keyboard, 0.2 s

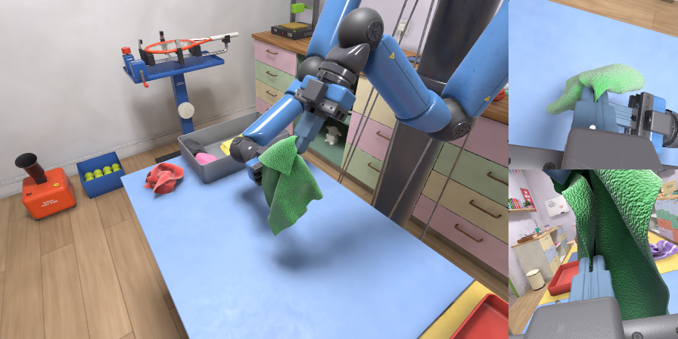R 71 397 463, 52 -17 -84, -83 12 -54, 2. L 77 294 451, -47 80 -37, -62 0 79, 3. Base. Camera 607, -2 62 79, 100 3 0

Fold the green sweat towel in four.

R> a1 r1 w1 e1 j1 x2 L> z2
